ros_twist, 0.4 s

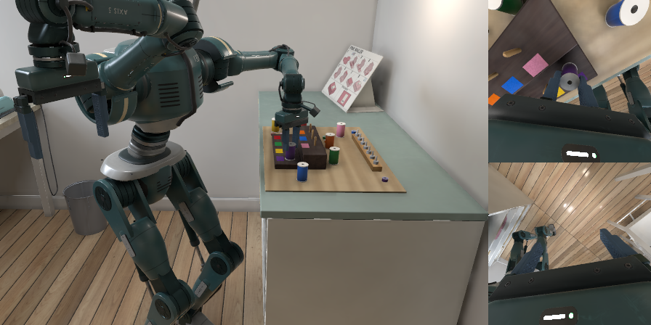R 340 -486 338, 0 0 -100, 0 -100 0, 110. L 316 294 75, 0 0 -100, -27 -96 0, 33. Base. Camera 934 -822 568, -54 74 -40, 81 59 0

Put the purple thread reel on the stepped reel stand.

right_twist: {linear: {x: 0.000, y: 0.000, z: 0.000}, angular: {x: 0.00, y: 0.00, z: 0.00}}
right_gripper: {position: 0.110}
left_twist: {linear: {x: 0.000, y: 0.000, z: 0.000}, angular: {x: 0.00, y: 0.00, z: 0.00}}
left_gripper: {position: 0.047}
cmd_vel: {linear: {x: 0.000, y: 0.000}, angular: {z: 0.000}}
